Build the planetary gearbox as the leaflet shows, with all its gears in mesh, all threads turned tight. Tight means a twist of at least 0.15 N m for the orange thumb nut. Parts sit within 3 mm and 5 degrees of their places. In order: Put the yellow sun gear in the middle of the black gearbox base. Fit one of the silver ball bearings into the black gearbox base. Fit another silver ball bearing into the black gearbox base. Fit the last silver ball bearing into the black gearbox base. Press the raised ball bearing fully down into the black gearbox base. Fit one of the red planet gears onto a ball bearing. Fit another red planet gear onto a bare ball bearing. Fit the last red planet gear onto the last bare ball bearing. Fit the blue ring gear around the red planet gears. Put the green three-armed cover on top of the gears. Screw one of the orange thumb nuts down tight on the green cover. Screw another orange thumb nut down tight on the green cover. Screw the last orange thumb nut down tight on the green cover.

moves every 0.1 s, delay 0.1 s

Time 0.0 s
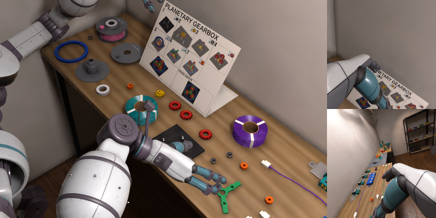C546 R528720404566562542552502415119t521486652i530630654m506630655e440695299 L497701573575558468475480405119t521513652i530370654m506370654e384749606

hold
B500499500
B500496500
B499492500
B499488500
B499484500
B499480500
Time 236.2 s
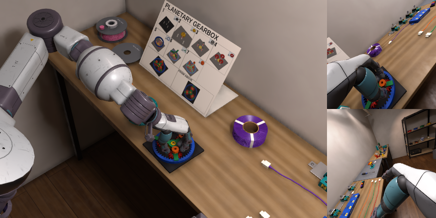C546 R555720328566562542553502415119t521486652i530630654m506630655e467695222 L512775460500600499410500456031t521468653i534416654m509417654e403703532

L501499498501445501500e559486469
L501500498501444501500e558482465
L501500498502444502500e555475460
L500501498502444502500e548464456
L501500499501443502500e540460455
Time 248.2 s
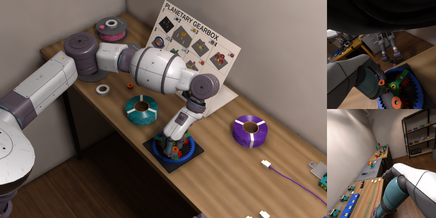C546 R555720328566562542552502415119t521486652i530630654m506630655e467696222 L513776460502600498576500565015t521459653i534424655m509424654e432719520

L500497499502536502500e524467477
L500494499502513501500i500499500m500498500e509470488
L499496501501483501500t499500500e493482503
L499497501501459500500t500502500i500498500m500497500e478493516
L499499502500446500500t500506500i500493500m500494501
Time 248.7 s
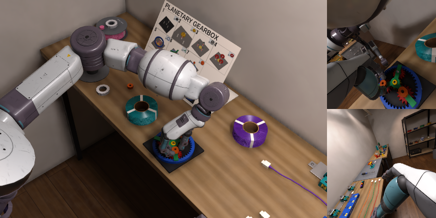C546 R555720328566562542553502415119t521486652i530630654m506630655e467696222 L513774460500600499589500545019t521461653i535422655m509422653e441707512

L499500502499443500500i499492500
L499500502499442500500i499495499e451505532
L499499501499442499500i499500500e447499529
L498499500499443499500e444492526
L497499500498445499500
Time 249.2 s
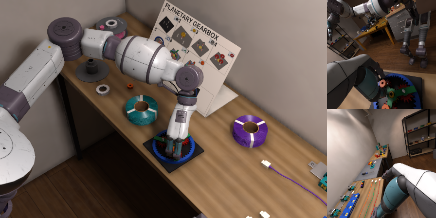C546 R555720328566562542553502415119t521486652i530630654m506630655e467696222 L513774461500600502509498600031t521467653i534415655m509417654e419708526

L498498500498451498500e454486515
L499500499498457498500
L499499499498461499500e471478504
L499500499499465499500
L499499499499469499500
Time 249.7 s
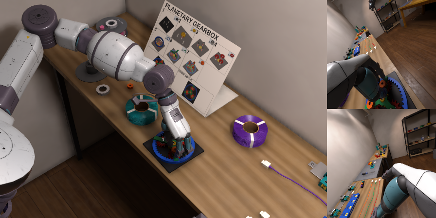C546 R555720328566562542553502415119t521486652i530630654m506630655e467696222 L512774461500600501434500575030t521467653i533416655m509417654e399699532

L499499499500472499500
L499500499500472499500e494486497
L499500499500472499500e497500500
L499501499500471500500e499512504
L500501500500470500500e505520504
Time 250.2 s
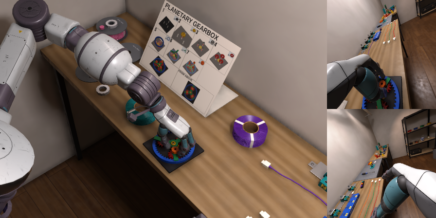C546 R555720328566562542553502415119t521486652i530630654m506630655e467696222 L512774460500600500406500534030t521467653i533416655m509417654e394691531

L501500500501469499500e509523504
L500500500501464499500e516530503
L500500499500459500500e527528498
L500500499500454500500
L501500498501450500500
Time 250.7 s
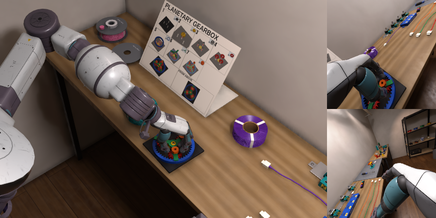C546 R555720328566562542553502415119t521486652i530630654m506630655e467696222 L511774460500600499405500470030t521467653i533416655m509417654e400704533

L501500498502446500500e557488474
L501500498502444501500
L501501498501444501500e558484464
L500502498501444502500e553466457
L500501499502443502500e546454453
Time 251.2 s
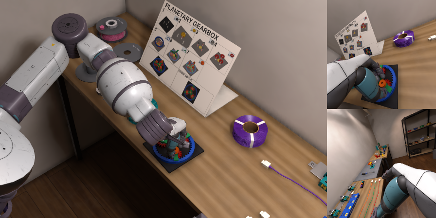C546 R555720328566562542552502415119t521486652i530630654m506630655e467696222 L512775459501600499471499404030t521467653i533416655m509417654e426701521

L501499498502443502500e540459453
L501499498501452501500e528476466
L501499499501472501500
hold
L499500501
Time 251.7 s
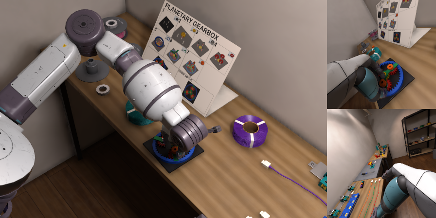C546 R555720328566562542553502415119t521486652i530630654m506630655e467696222 L512775459500600501544501410030t521467653i533416655m509417654e443685503

hold
hold
hold
hold
L500500499
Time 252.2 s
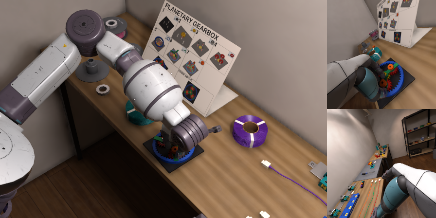C546 R555720328566562542553502415119t521486652i530630654m506630655e467696222 L512775459500600501544501410030t521467653i533416655m509417654e443686503

L500500499
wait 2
L500501501499500500500t500498500i500504500m500503500
L501502502t500496500i500506500m500505500
Lt500496500i500506500
L500501500t500496500i500506499m500505500
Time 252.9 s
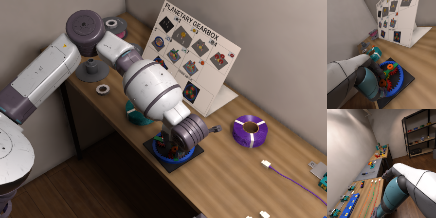C546 R555720328566562542553502415119t521486652i530630654m506630655e467696222 L512775459500600500544500410024t521465653i533420655m509420654e443686503

L500501499500503500500t500497500i500501499m500504500
L500500499500508500500t500497500
L500500500500524500500t500501500i500502500m500500499e488492507
L499500500500540499500t500496499i499506499m500502499
L499500501500550499500t501491497i499508498m500504498e468493523
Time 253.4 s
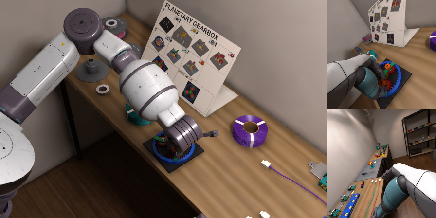C546 R555720328566562542553502415119t521486652i530630654m506630655e467696222 L512776459499600500522500402019t522462653i534422655m509423654e441685505

L499500501500554500500t501487496i499509497m500506497
L499500501500556500500t501487496m500506497e453518540
L499500501499557499500t501486496i499508498m500506498
L499500502499556499500i498509498m500507498e442520538
L499499502499554499500m500506498
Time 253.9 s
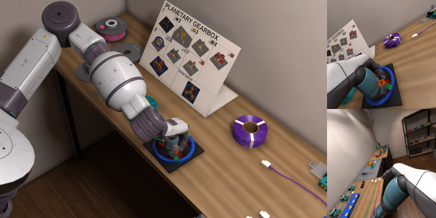C546 R555720328566562542553502415119t521486652i530630654m506630655e467696222 L512776460499600501431500428015t522459652i534424654m509425653e421689520

L500500501499549499500e451517525
L500500502499545499500
L500500502498541500500e468511513
L500500501498537500500
L500500501499533500500
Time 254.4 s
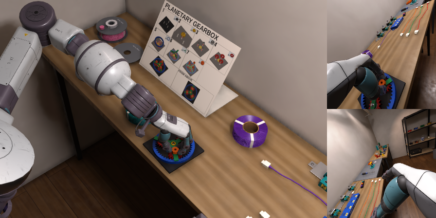C546 R555720328566562542553502415119t521486652i530630654m506630655e467696222 L512776460500600502400500503014t522460652i534424655m509425654e398696531

L500500501499531500500
L501500501499531500500
L501500501499531501500e500526506
L501500501499531501500e506539506
Re500500500 L501500501499532501500e510542504
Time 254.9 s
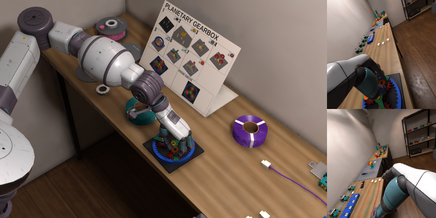C546 R555720328566562542553502415119t521486652i530630654m506630655e467696222 L512776460501600502417499556014t522460652i534424655m509425654e394703534

L501500501499534501500
L501500501499537501500
L501500501500540501500
L501500500500546501500e539510487
L501500500501551501500
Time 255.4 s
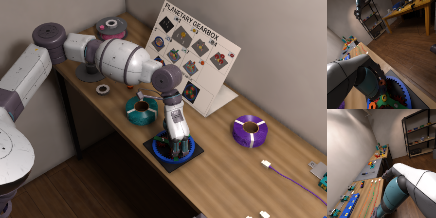C546 R555720328566562542553502415119t521486652i530630654m506630655e467696222 L512776461502600501469500595014t522459652i534424655m509425654e403718534

L502500500501554501500e553505477
L501500499501556502500
L501499499501557502500e553494470
L501500499502557501500t501490497i499507498m500505498e549488469
L501499499502557501500t500496499i500502499m500502499e544486469
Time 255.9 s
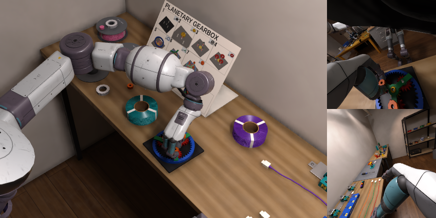C546 R555720328566562542552502415119t521486652i530630654m506630655e467696222 L513776461502600499562500578014t522459652i534424655m509425654e428721523

L501499498502553501500t500501500i500499500m500499500e537474470
L501496499502534501500e523467478
L500494500503510501500i499499500m500499500e508471489
L499495501502480501500t499501500m500499500e492481503
L499498501501456500500t500503500i500498500m500497500e476496518
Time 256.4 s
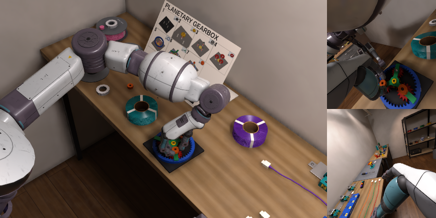C546 R555720328566562542553502415119t521486652i530630654m506630655e467696222 L513775460501600500594499533018t522461653i534422655m509424654e442709512

L499499502500445500500t500507500i500493499m500493500
L498501503499443500500t500505500i500493499e456507531
L499499502499443499500i500496500
L499499500499443499500e447497528
Re500498501 L498499500498443499500i500501500e447493525
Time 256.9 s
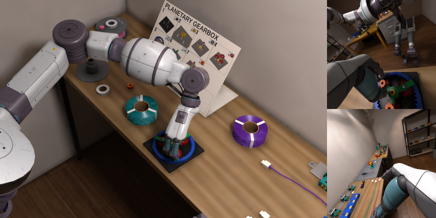C546 R555720328566562542553502415119t521486652i530630654m506630655e467696222 L513775461500600502527498596031t522467653i534415655m509417654e424708524

L499498500498445499500t500501501
L498500500498451499500i500501500e455488515
L499500500499458498500
L499500499499462498500e471477504
L499499499499465499500
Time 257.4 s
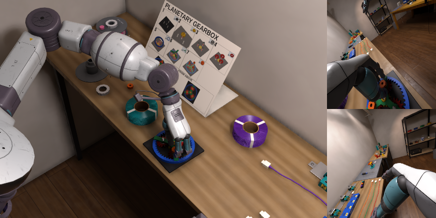C546 R555720328566562542553502415119t521486652i530630654m506630655e467696222 L512775461500600502443499582031t521468653i534416655m509417654e402702532

L499499499499469499500
L499500499500471499500
L499500500500471499500e493488498
L499500499500471500500e496502502
L499501500500470500500e500517505
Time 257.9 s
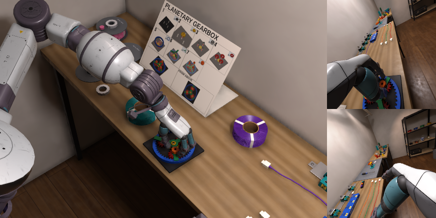C546 R555720328566562542553502415119t521486652i530630654m506630655e467696222 L512774460500600501408499540031t521468653i534416655m509417654e395691531

L500500500501469499500e504520505
L501500500501467499500e510524504
L501500499501462499500e521531501
L500501499500456500500e532525495
L500501499500451500500
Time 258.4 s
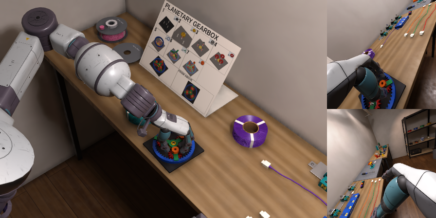C546 R555720328566562542553502415119t521486652i530630654m506630655e467696222 L512774460500600500402500480031t521468653i534416655m509417654e398703533

L501500498501448500500e552491478
L501501498502445501500
L501501498502444501500e560492468
L500502498501444501500e555476462
L500501498501443502500e550453453
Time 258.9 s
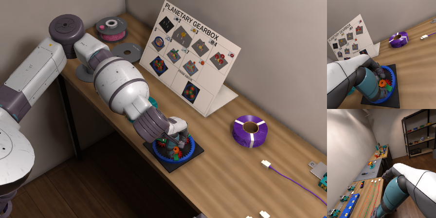C546 R555720328566562542552502415119t521486652i530630654m506630655e467695222 L512775459501600498460499408031t521468653i534416655m509417654e423703523

L500500499502443502500e543454453
L501498499502444502500e535467459
L501500499501459502500
hold
L499501501500496501500
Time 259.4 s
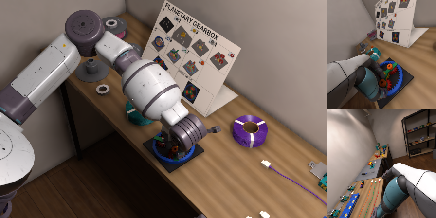C546 R555720328566562542552502415119t521486652i530630654m506630655e467695222 L512775459501600500544499410031t521468653i534416655m509417654e442687505

L499499501
Lt500498500i500501500
L501500500t500495500i500505500m500503501
L501501502t500494500i500506500m500504501
L500501502501500500500t500494500i500506500m500504500
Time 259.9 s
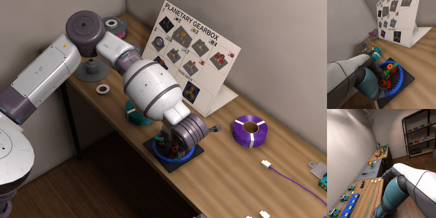C546 R555720328566562542553502415119t521486652i530630654m506630655e467696222 L512775459500600500544500410026t522465654i534419655m509418655e443687504

Lt500495500i500505500m500506500
L500500500500502500500t500496499i500502499m500502499
L500500500500505500500t500491497i499504498m500504498e498496500
L500500500500518500500t501486495i499507497m500505497e492493504
L499500500500535500500t501486495
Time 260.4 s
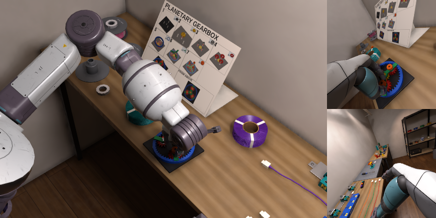C546 R555720328566562542553502415119t521486652i530630654m506630655e467696222 L512776460500600500539500408016t522460653i534424654m509424654e442687504

L498499501500548500500t501485495i499507498m500506498e471492520
L498499501500554500500
L498500501500557500500i498507498e454514538
L499500501500557499500
L499500502499556499500
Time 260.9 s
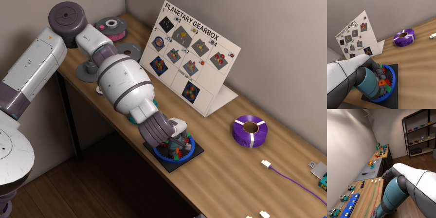C546 R555720328566562542553502415119t521486652i530630654m506630655e467696222 L512776460499600501453501412015t522459652i534424654m509424653e428686515

L499499502499555499500e441517534
L499500501499551499500
L500500501499546499500e455514521
L500500501498543500500
L500499501498539500500
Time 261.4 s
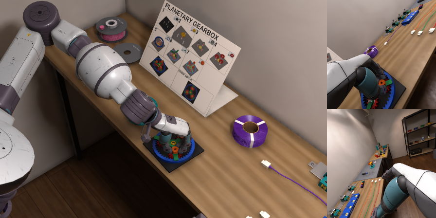C546 R555720328566562542553502415119t521486652i530630654m506630655e467696222 L512776460500600502401500483015t522459652i533424654m509424654e402695530

L500500501498534500500e483507506
L501500501499532500500
L501499500499531500500
L501499500499531500500e499526506
L501499500499531500500e503538507
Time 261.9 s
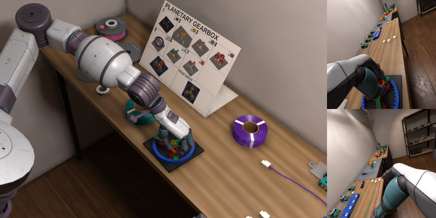C546 R555720328566562542553502415119t521486652i530630654m506630655e467696222 L512776461501600502410500543015t522459652i533424654m509424654e394699533

L501500501499532500500e509542505
L501499501499534501500
L501499500499537501500
L501499500500539501500
L501499500500544501500
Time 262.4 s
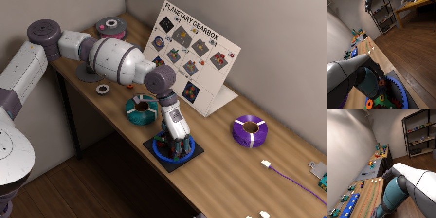C546 R555720328566562542553502415119t521486652i530630654m506630655e467696222 L512776461501600500451500587015t522459652i533424654m509424654e399715535

L501499499500549501500e547511483
L502499499500554501500e552504478
L502499498501556501500
L502499498502557501500e555495470
L501499498502557501500t500487497i499507498e553490468
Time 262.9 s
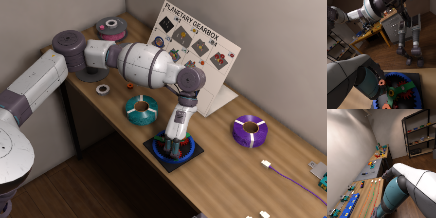C546 R555720328566562542552502415119t521486652i530630654m506630655e467695222 L513776461502600499539500592015t522459652i533424654m509424654e421721527

L501499498502557501500t500494499i500503499m500502499e548491468
L501499497502556501500t500500499i500499500m500499500e539476469
L501497498503540501500t500500499e527466475
L500493499503518501500t499501499m500499500e512471486
L499494500502488501500t499501500i499500500m500499500e496480500
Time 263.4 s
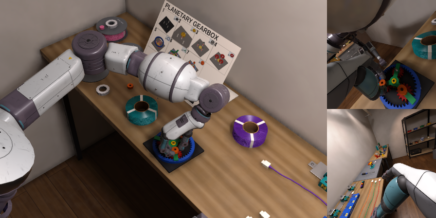C546 R555720328566562542552502415119t521486652i530630654m506630655e467695222 L513775460501600499595500530018t523461652i534421654m509423654e441712513

L500496501501462500500t500501500i500499500m500498500e481488513
L499500503500447500500t500504500i500496500m500495500e466504526
L499499503499443500500
L498500502498443500500t500504501i500497500e453505531
L499499501499443500500t500503501i500498500m500498501
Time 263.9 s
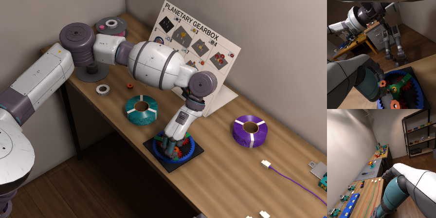C546 R555720328566562542553502415119t521486652i530630654m506630655e467696222 L513774461500600501550499586026t522464652i534418654m509418654e430709520

L498499500499443499500e446494526
L498500500499444499500t500502500e446489522
L499499501498449498500m500499500
L499500500498456498500e461486511
L499499500498460499500
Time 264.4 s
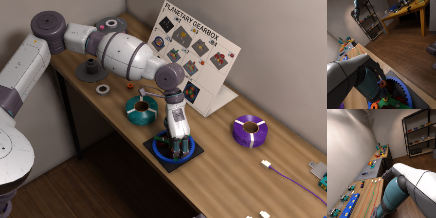C546 R555720328566562542553502415119t521486652i530630654m506630655e467696222 L512774461500600501459499591030t522468653i534417654m509417654e406705531

L499500499499464499500e477475501
L499500499499468499500
L499499499500471499500
L499500499500471499500e492487498
L499500499500471499500e496499500
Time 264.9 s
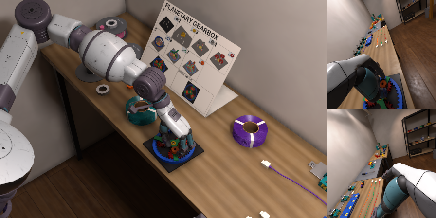C546 R555720328566562542553502415119t521486652i530630654m506630655e467696222 L512774461500600500415500552031t522468653i534417654m509416654e395693531

L499501500500470500500e498512504
L500500500500470499500e503519504
L500500500501469499500e507524505
L500500499501463499500e518525501
L500501499501457500500
